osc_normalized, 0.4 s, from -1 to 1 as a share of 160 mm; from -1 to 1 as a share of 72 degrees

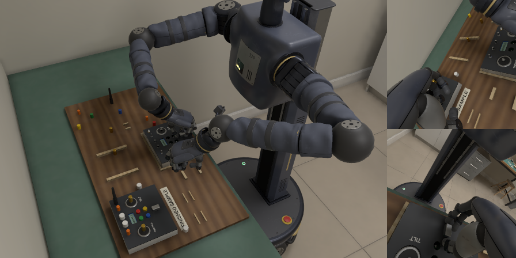R 367 1 56, -1 -2 -100, -98 20 1, 22, tips 12 27 124, 24 69 126, 6 60 122, -10 43 56, -22 42 51. L 455 215 138, 0 0 -100, -81 59 0, 15, tips 17 -25 106, 17 -68 108, 6 -44 74, -10 -40 66, -21 -39 60. Base. Camera 765 894 1018, -32 -64 -69, -90 44 1

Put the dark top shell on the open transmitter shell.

[0.055, -0.120, 0.153, 0.003, 0.007, -0.007, 0.49, 0.016, 0.067, -0.006, 0.002, -0.038, 0.001, 0.004, -0.011, 0.004, 0.001, -0.014, 0.052, 0.002, -0.016, 0.036, 0.000, 0.000, 0.000, 0.000, 0.000, 0.000, 0.68, 0.000, 0.000, 0.000, 0.000, 0.000, 0.000, 0.000, 0.000, 0.000, 0.000, 0.000, 0.000, 0.000, 0.000, 0.000, 0.000, 0.000, 0.000]
